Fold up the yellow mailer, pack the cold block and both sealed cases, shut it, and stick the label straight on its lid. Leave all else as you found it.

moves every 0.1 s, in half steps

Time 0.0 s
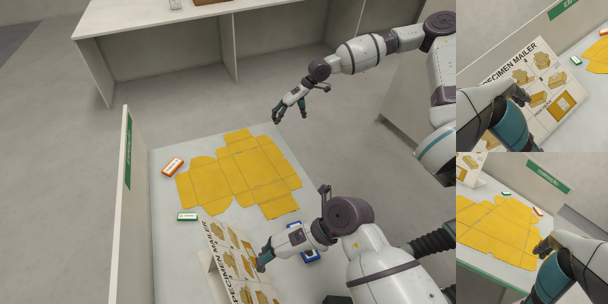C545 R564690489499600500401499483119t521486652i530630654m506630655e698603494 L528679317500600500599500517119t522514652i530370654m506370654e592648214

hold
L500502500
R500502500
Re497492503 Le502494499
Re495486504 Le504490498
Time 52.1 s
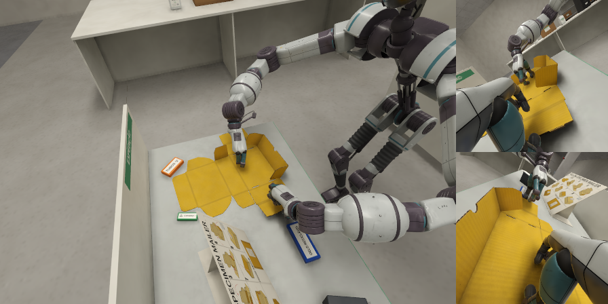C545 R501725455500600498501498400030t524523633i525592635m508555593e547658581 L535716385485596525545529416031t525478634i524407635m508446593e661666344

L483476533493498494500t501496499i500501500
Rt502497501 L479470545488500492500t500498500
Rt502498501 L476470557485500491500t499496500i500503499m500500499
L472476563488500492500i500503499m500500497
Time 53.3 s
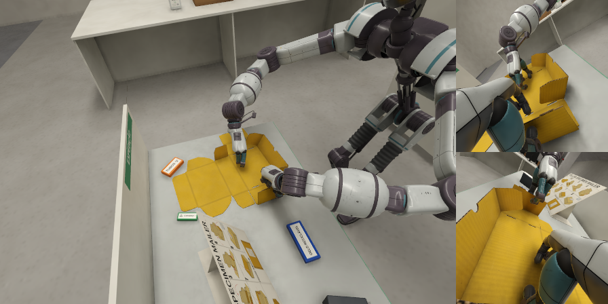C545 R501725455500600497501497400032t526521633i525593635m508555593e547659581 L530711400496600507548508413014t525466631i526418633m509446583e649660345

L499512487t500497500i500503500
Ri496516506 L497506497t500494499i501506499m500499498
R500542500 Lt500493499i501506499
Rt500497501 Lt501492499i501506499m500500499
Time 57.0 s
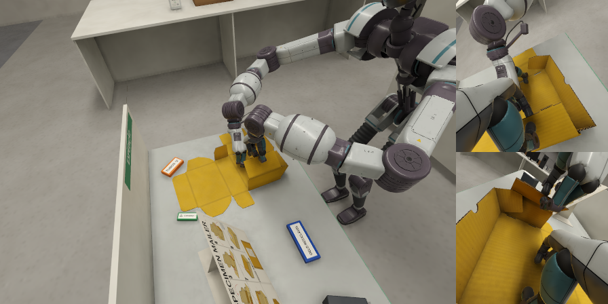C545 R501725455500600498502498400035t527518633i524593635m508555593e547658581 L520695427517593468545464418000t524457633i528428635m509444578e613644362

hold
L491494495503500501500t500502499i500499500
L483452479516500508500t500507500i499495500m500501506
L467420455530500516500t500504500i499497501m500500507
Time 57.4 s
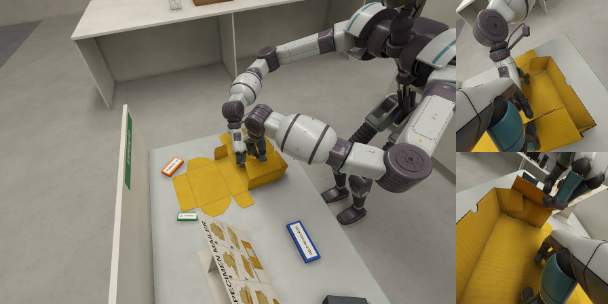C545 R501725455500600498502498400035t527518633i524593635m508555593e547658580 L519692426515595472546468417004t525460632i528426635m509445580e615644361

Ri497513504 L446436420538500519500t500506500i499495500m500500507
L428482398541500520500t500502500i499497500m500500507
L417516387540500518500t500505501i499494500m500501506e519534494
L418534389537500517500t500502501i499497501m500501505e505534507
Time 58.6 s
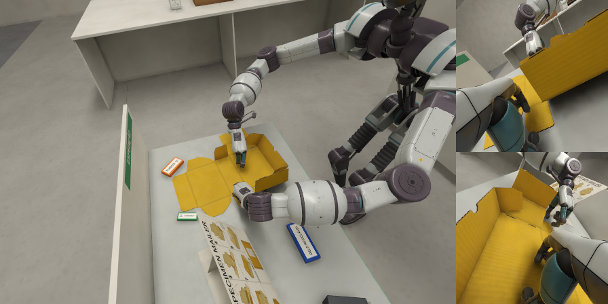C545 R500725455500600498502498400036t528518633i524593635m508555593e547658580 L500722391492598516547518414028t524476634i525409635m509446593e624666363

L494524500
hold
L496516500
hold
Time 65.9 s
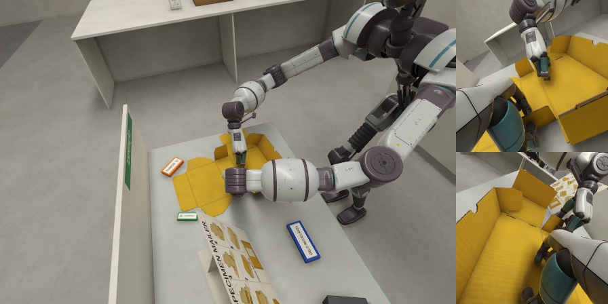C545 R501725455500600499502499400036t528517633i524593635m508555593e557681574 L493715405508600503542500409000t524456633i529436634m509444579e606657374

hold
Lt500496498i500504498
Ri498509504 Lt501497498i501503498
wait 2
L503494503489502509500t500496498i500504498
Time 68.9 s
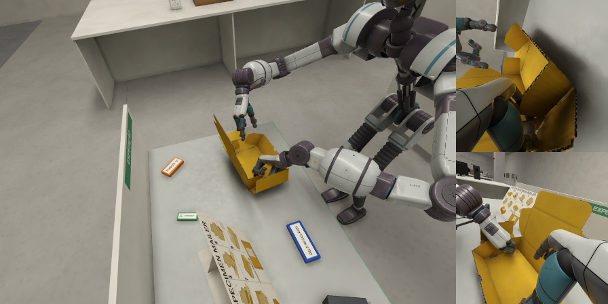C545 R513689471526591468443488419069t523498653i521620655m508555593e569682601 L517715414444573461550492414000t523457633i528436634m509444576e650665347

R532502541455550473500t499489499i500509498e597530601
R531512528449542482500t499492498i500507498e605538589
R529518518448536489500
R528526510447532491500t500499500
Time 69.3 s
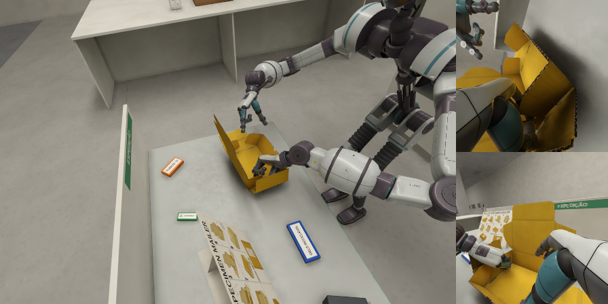C545 R519689476523571433419475446085t522486651i521629653m508555593e588690618 L517715414444573461550492414000t523457633i528436634m509444576e650665347

R526536507446530494500
R522546506449528497500
R512558504464520497500
R502566499482510499500
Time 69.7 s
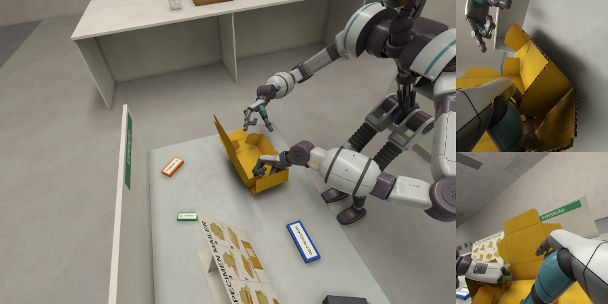C545 R524695477510545411411464471085t522487652i521630652m508555593e610703620 L517715414444573461550492414000t523457633i528436634m509444576e650665347

R491570495
R490568496
R493544499
hold
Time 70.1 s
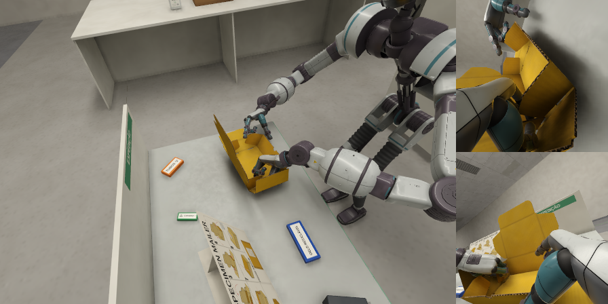C545 R523706477509543410411464474085t522487652i521630652m508555593e611703620 L517715414444573461550492414000t523457633i528436634m509444576e650665347

hold
R497504497
hold
hold
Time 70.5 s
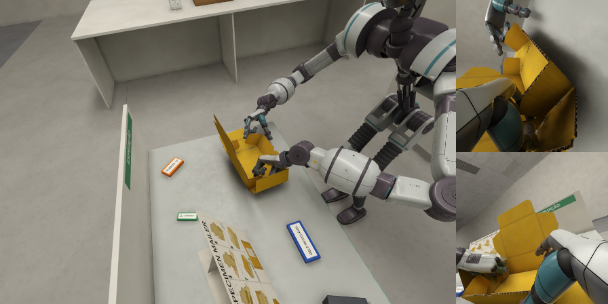C545 R523706476509543410411464474085t522487652i521630652m508555593e612704620 L517715414444573461550492414000t523457633i528436634m509444576e650665347

hold
hold
R497504497
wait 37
L493526494
L493528494t503485493i502512493m500501503
L495532493t503481491i503515491
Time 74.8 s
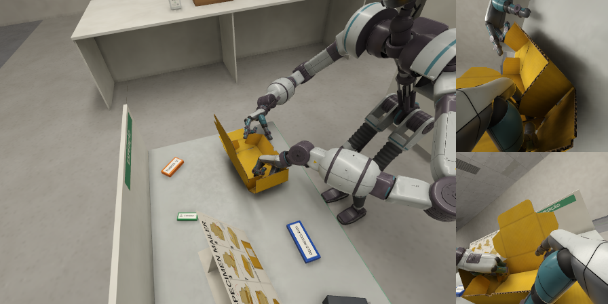C545 R523706476509543410411464474085t522487652i521630652m508555593e612704620 L517715414444573461550492414000t523456633i529436634m509444576e650665347

L498536494
L498540494t504481491i502515491
L498544494m500500502
hold
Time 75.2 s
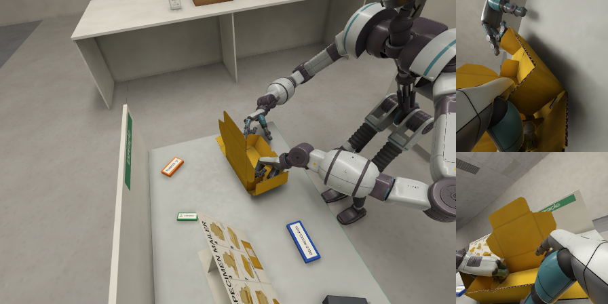C545 R523707476509543410411464474085t522487652i521630652m508555593e612704620 L517718414444573461550492414000t523456633i528437634m508443576e651667347

L498524496
hold
hold
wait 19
R455502486497496497500 L498530496
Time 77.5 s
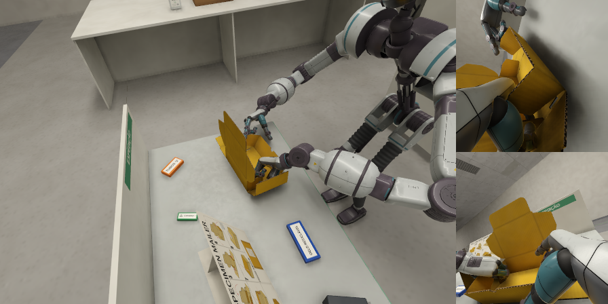C545 R523707476509543410411464474085t522487652i521630652m508555593e612704620 L517718414444573460550492414000t523456633i528437634m508443576e651667348

R418500473494490491500e430494460 L498534496
R417498476485486480500 L498536496
R449500482478486466500
R468500489477492470500
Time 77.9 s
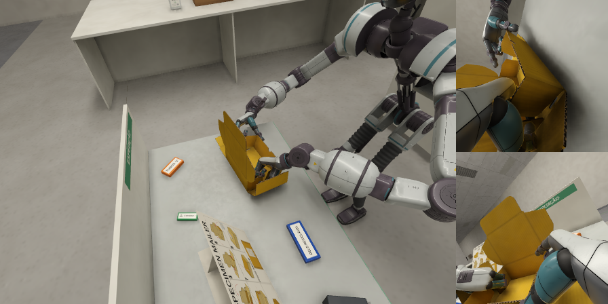C545 R511705472522532408409473469085t522486652i521630652m508555593e602706610 L517718414443572460550492414000t522456633i528437634m508443575e651667348

R469502489484496483500
R474506489490498491500
R477506492493498492500
R482508492494498490500
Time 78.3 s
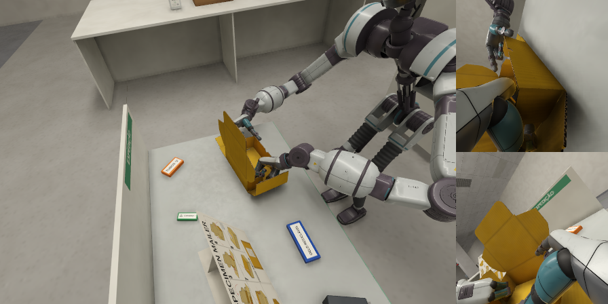C545 R507705471527521406407479469086t522486652i521630652m508555593e602711602 L517718414444572460550492414000t522456633i528437634m508443575e651667348

R484508492495498489500t499501500
R489506494497500493500
hold
hold
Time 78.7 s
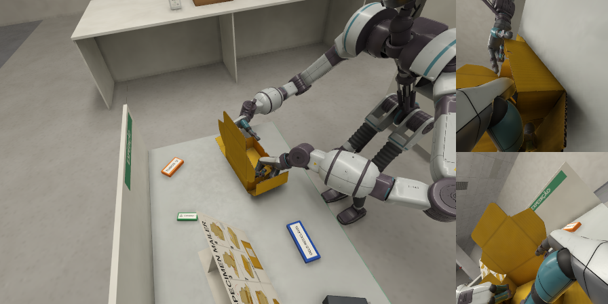C545 R505705470529517406407483468087t521485651i521630652m508555593e602712600 L517718414444572460550492414000t522456633i528437634m508443575e651667348

Rt500503501
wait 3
Rt501503500
hold
Rt501502500
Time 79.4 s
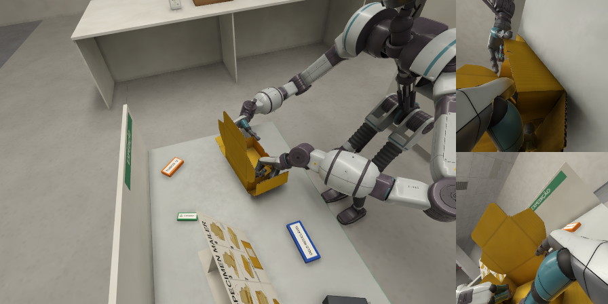C545 R505705470528517406407482469087t521484650i521630652m508555593e602712600 L517718414444572460550492414000t522456633i528437634m508443575e651667348

Rt500501500
Rt499497499
Rt499496498
Rt499497499
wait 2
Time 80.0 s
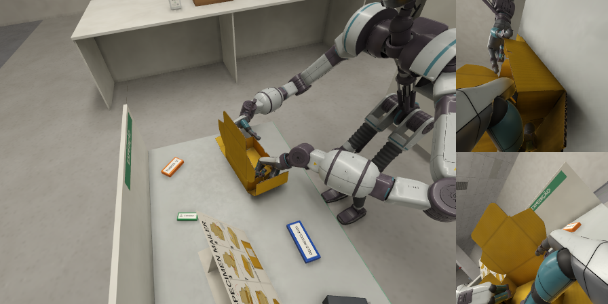C545 R505705470528517406407482469092t521479648i521630652m508555593e602712600 L517718414444572460550492414000t522456633i528437634m508443575e651667348

hold
hold
hold
hold
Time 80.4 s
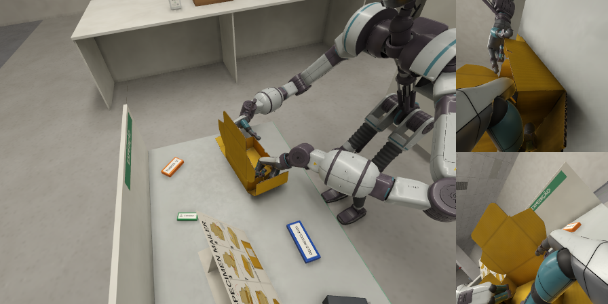C545 R505705470528517406407482469092t520479648i521630652m508555593e602712600 L517718414444572460550492414000t522456633i528437634m508443575e651667348

hold
hold
Rt500502500
hold
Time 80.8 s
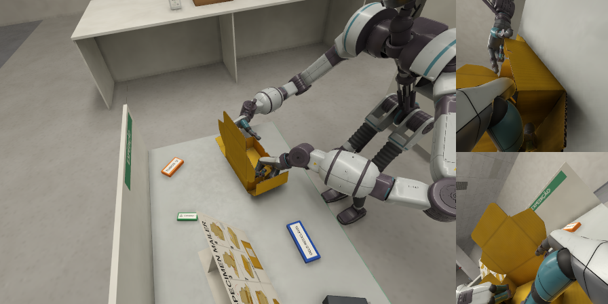C545 R505705470528517406407482469092t520479648i521630652m508555593e602712600 L517718414444572460550492414000t522456633i528437634m508443575e651667348

Rt500501500
R494506496502500495500t500500501 Lt504483492i503512492
R491512495504498488500 Lt503485493i502511493
R490514496507498484500 Lt503486494i502510494
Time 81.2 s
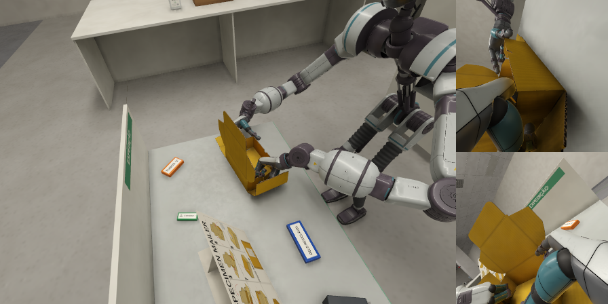C545 R505706470530517406406488468093t520479648i521630652m508555593e600711601 L517718414444572460550492414000t522457633i529437634m508443575e651667348

R491514495507498486500t501502500 Lt504487495i502509495
R494510496506498489500t501503500 L498528496t504488495i501508495
R496512495504498490500t501503501 L498516494i501507496
R496512495503498492500t501502501 L498508494
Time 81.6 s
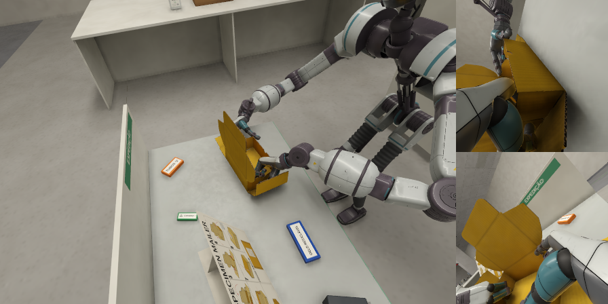C545 R504707470533518407406495466093t520478647i524630653m508555593e597707603 L517718414444573460550491414000t522457633i529437634m508443576e651667348

R495510493504496494500 Lt503489495
R498508494502496495500 Lt503489495
Ri495499499
hold
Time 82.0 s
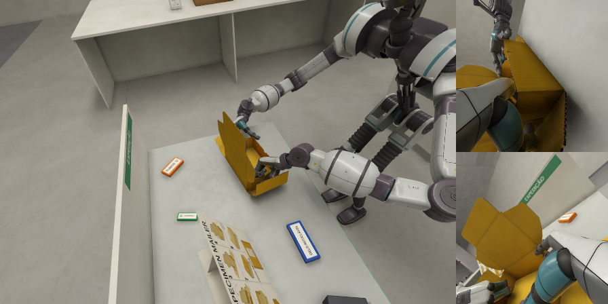C545 R504707469535519408407496464093t520479647i524629653m508555593e595707603 L517718414444572460551492414000t522457633i529437635m509443576e651667348

Ri495499499
Ri495500499
Ri495499500
Ri495496501
Ri495494501
Ri495492501
Ri496492501
Ri496492502
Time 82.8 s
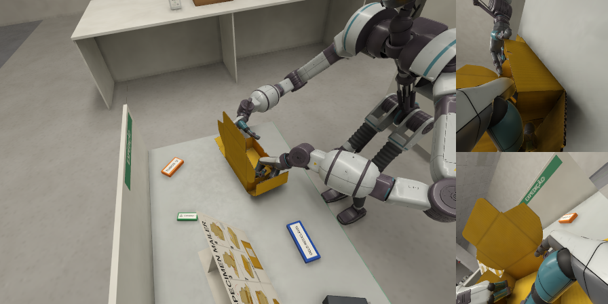C545 R504707469535519408407495464091t520478647i522625653m508555593e595707603 L517718414444572460551492414000t522457633i529437635m509443576e651667348

Rt502502501i496490502
Ri496490502
Ri496491501
hold
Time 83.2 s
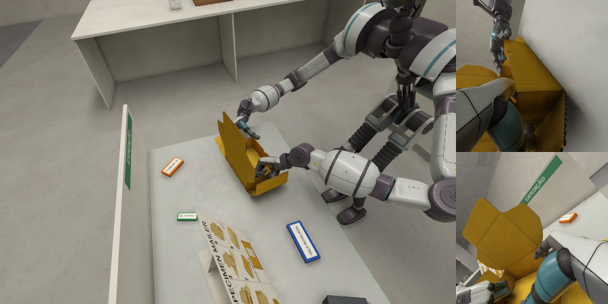C545 R504707469535519408407495464087t520478647i522617656m508555593e595707603 L517718414444572460551492414000t522457633i529437635m509443576e651667348

hold
Ri497498500
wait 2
Ri497500500m501499500
hold
Ri497501499
Ri497501499
Ri497502499
hold
Lt503492496i501505496
Ri498502499 L498508496t501497499i500502499m500500501
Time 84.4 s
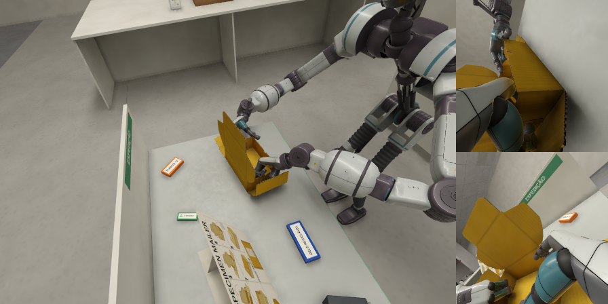C545 R504707469535519408407495463086t521478647i522617656m509554593e595706603 L517718414444572460551492414000t522457633i530437634m509443576e651667348

Ri498503499m499500499 L502500495t500501500i499500500
L515462500502500499500i500499501
L527418508505500496500e508454477
Rm500501500 L523394510513498480500
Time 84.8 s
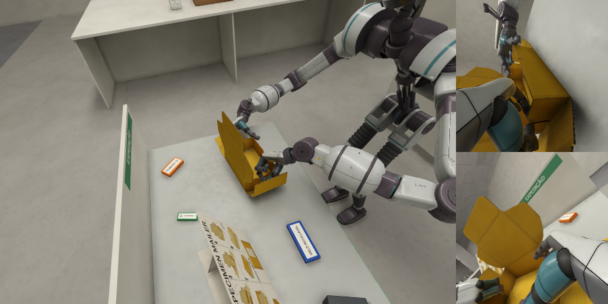C545 R504707469535519408407496464086t522479648i523618656m508554592e595706603 L521708414445574461551492414000t522458633i529436636m509443577e652663345

Ri496503499 L509400507525498460500i499500500m500501501
L493412503534496445500t501503500i498493500m500501506
R497512499501500497500t500501501 L483420500538496439500t501499500i498495500m500501507
L481426501539496437500t502502500i499493500m500502510
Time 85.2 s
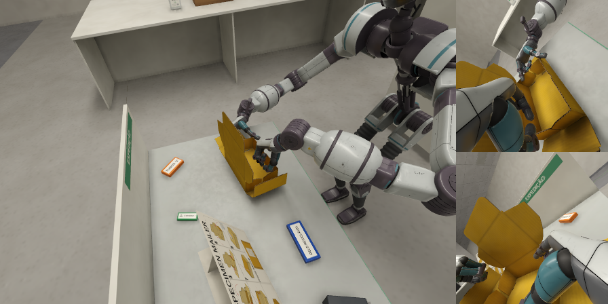C545 R504707469535519408407495464087t522480648i522619655m508555592e595706603 L522691415477595479550493414001t523458633i528431636m509444583e642650345

Rm500500501 L482426499539498437500t501505500i499493500m500502509
R498510501 L487446501531498453500t501510502i499491500m500501508
Rt499500500m500499501 L492474501516498476500t500511502i498490500
Ri497502499 Lt500508500i498492500
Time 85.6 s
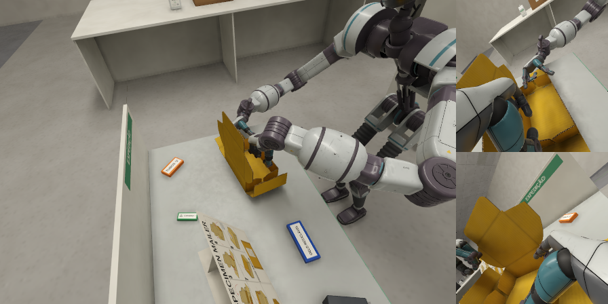C545 R504707469535519408407495463086t521480648i522619655m508554593e595706603 L521683416502600496549495413015t524469635i526420635m509446592e631646350

Rt499501500m501500501 L497500499t500503499i499495500
Rt499501500 Lt500500499
Lt500498499
Lt500497500
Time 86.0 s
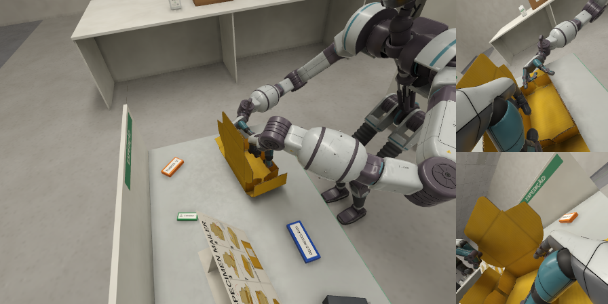C545 R504707469535519408407495463087t521479648i522619655m509554594e595706603 L521682416503600496550495413017t524469633i525417636m509446592e630646350

Rm500500499 Lt500498500
hold
Ri496502499m499500499
hold
Ri496503499
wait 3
Ri496502498
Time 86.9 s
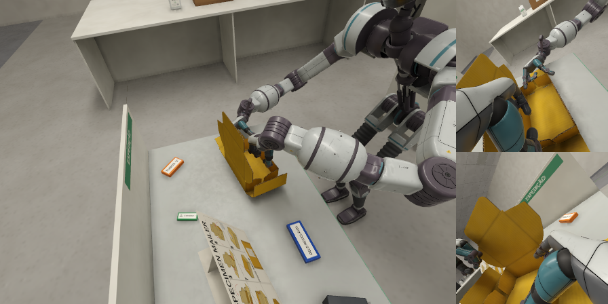C545 R504707469535519408407495463088t521479648i522621655m508555593e595706603 L521682416503600496550495413016t524468634i525417636m509446592e630646350

Rm500499501
Ri496504498
Ri497504498
Ri497503499m501500500
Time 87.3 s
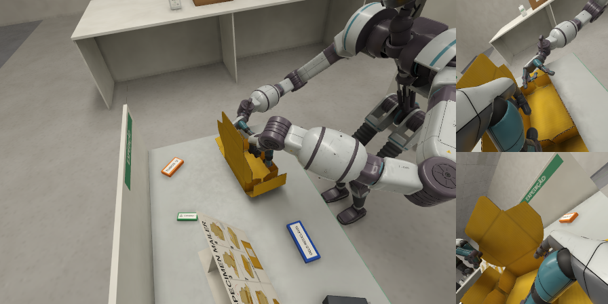C545 R504707469535519408407495463087t521480648i522621655m508554594e595706603 L521682416502600496550495413016t524468634i525417636m509446592e630646350

hold
hold
Ri497501499m500500499
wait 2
Ri497500500
Ri497499500
hold
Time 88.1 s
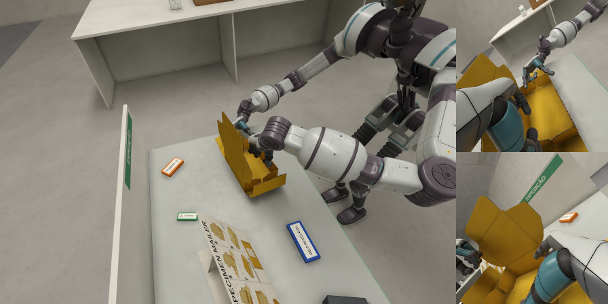C545 R504707469535519408407495463085t521480648i522618655m509554592e595706603 L521682416503600496550495413016t524468634i525417636m509446592e630646350

Ri497500499m500501500
hold
Ri497500500m499501500
Ri497498501
hold
Ri497499499
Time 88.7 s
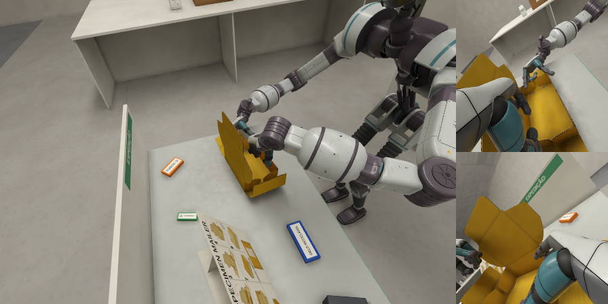C545 R504707469535519408407495463086t520480648i522618656m508555593e595706602 L521683416503600496550495413016t524468634i525417636m509446592e630646350

Ri497500499m501499500
Ri497502499
Ri497502499
Ri497502499
Rt501500500i497502499m500500501 Lt501502503i500496504m500500503
Ri497502499 Lt501512513i499484515m499496522
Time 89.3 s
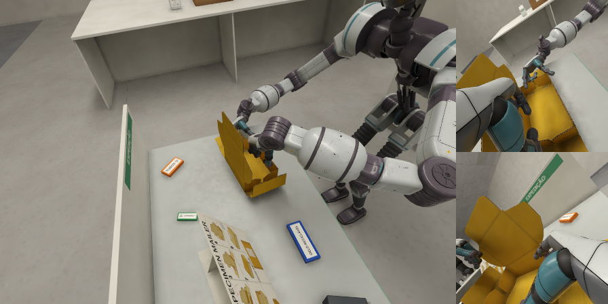C545 R504707469535519408407495463085t521480648i522618655m509554593e595706603 L521682416503600496550495413018t524469635i525414638m509446595e630646350

Lt501524519i501467519m497472549
Lt499539515i503463512m497442555
Ri497501500 Lt498533506i506472502m498431537
Ri497502500 Lt497521499m500451513
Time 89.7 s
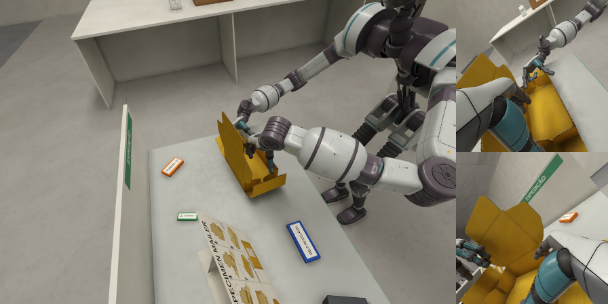C545 R504707469535519408407495463086t521480648i522618655m509554593e595706603 L521682416503600496550495413111t523509653i529373654m505384655e630646350

Lt498508498m501476501
Rm499500500 Li500499500
Ri497500499
Ri497501499
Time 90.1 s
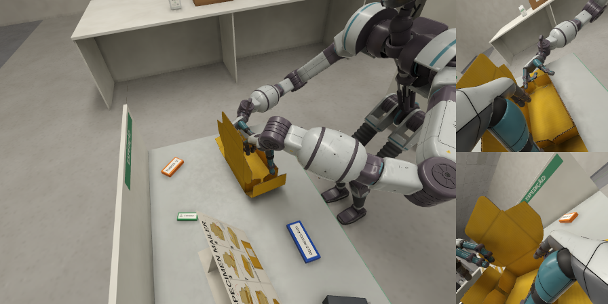C545 R504707469535519408407495463086t521479648i522619656m508554593e595706602 L521682416503600496550495413119t522514652i530370653m506370655e630646350

Ri497503498m500501500 Li500503501m500501500
L504502479505502507500t500496501i500507501m500504500
L509502449510504515500t500493502i500509501m500507500
Ri497503499 L517504424515506522500t500490501i500510500m500510500e574516464
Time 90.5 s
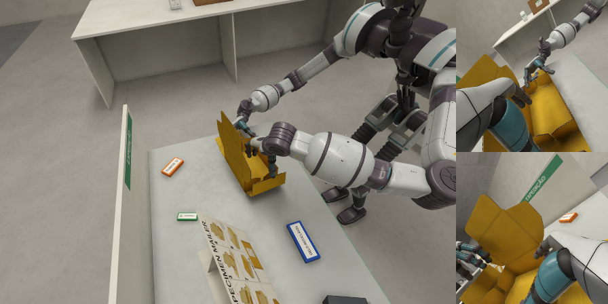C545 R504707469535519408407495463087t521479648i522619655m508555593e595706603 L522682410496600500548502412111t522509653i530379655m506375655e635647348

Ri497502500 L517504420516506524500t499489501i500510500m500511500e576516465
Rm501499500 L517504420516506524500t499489500i500510500m500511500e574518470
Ri497501499 L514504423516506524500t499490500i500510500m500511500e571522478
Ri497501499e496492506 L514506423516506524500t500491500i500510500m500511500
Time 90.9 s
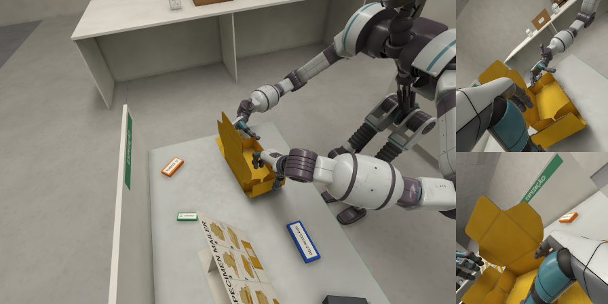C545 R504707469535519408407495463087t521479648i522619655m509554593e595706603 L525682395479597512542520411084t521495654i530392655m506389655e650651342

Rt500501501m500500499 L514510423516504524500t500491500i500511500m500511500
Ri497504499 L514520423519502525500t500491500i500511500m500511500
L511530426524502527500t500492500i500505500m500511500
L506548435528500527500t500492500i500504500m500505500
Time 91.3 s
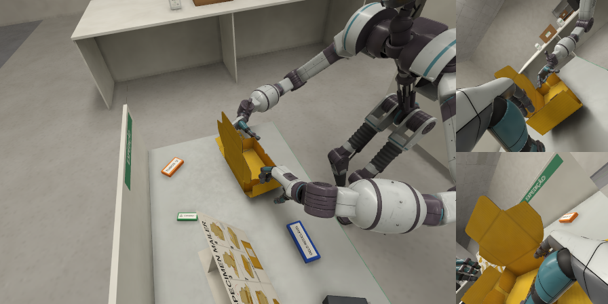C545 R504707469535519408407495463088t521480649i522622655m509555593e595706603 L527686380462589526535540415061t521485654i530403655m506403655e663658340

Ri497502499 L498560447531496528500t500502500i500501500m499500500e541564516
Ri497502498 L494570468529494525500t501493499i500509499m500503499
Ri497503498 L491574489525494520500t500500499i500502500m500503500
Rt500502500m500499500 L489572511520496513500t500496500
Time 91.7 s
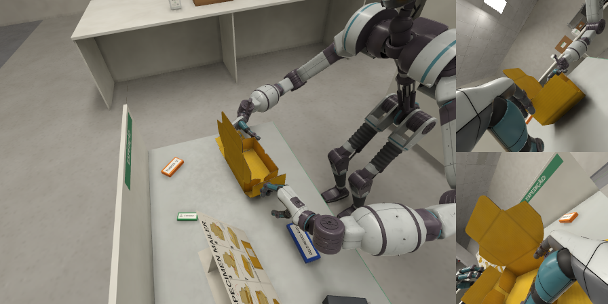C545 R504707469535519408407495463087t521480649i522620655m509555592e595706603 L526698375447575540529560426054t521481653i530408655m506406654e668671344

L487566522516498507500t500494500i500502500m500502500
Ri497503499m500499501 L491546521510500503500t500499500i500499500m499500500
Rt499500500 Lt500499500
Ri496501499 L499506503m500499500
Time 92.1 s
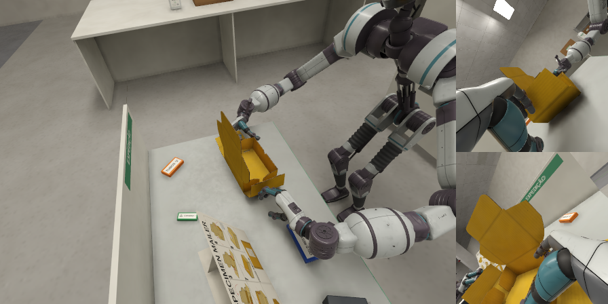C545 R504707469535519408407495463086t521480648i522621655m509554593e595706603 L524705378445571545528566430052t521479653i530407655m505406654e668679349

L499502503500500500500
Rm500501500 L490502523505500502500e493504505
Rt500501500i497500500 L476502553510500503500e484518515
Ri497499500 L468502576512500504500e477528524
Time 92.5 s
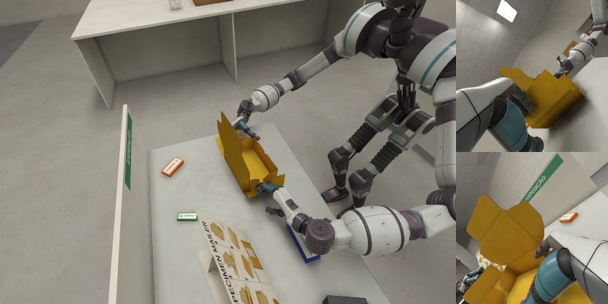C545 R504707469535519408407495463087t520480648i522621655m509554593e595706603 L522705385445568548527569433052t521479653i530406655m506406654e666681350

L466502581512500504500e477534529
L468498576511500506500t500501500i500497500m500498500e479532528
Rt501500501 L471500572510500504500t500500499i501498500m500499500e479532528
L477496559510500504500t500503500i501495500m500497500e484524524
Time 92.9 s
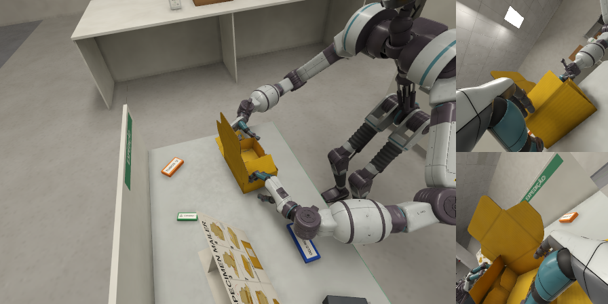C545 R504707469535519408407495463087t520479648i522620655m509554593e595706603 L516704400443562553525575438054t521479653i529405654m506404655e662687356

Ri497499500 L482492542508500503500t500501500i501498500m500499500e488516518
Rt501502500 L486492529506500504500t500504500i501494500m500497500
Rt501502500 L488492524505498502500t500501500i500498500m500499500
L488494524505500502500t500504500i500494500m500496500
